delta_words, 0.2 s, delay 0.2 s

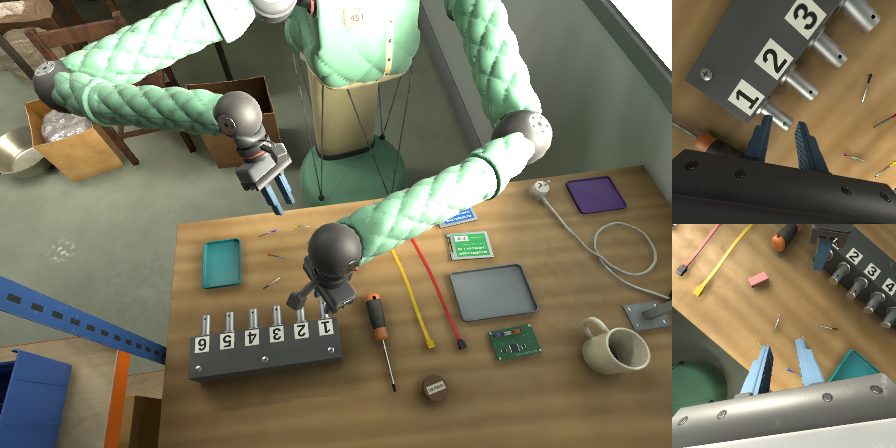R -136 681 427, 31 85 -43, -50 -23 -83, 30. L -47 751 231, -14 98 -10, -54 1 84, 30. Camera 815, -3 88 48, 100 3 0

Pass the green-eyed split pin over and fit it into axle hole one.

R right 0 L right 7 up 25 away 4 tipnear 1 tipleft 1
